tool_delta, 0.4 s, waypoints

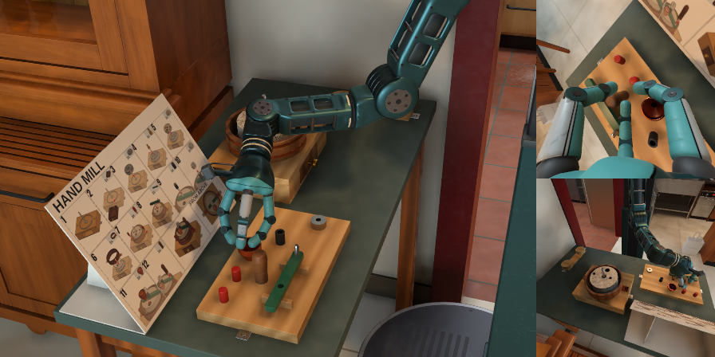R -101 875 1060, -20 84 -51, 1 52 85, 28, tips 0 -22 153, 19 11 152, -19 11 152. Base. Camera 1785, -3 57 82, 100 6 0

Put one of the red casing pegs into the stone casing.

R505514555487483509501t500500500i500500500m500500500
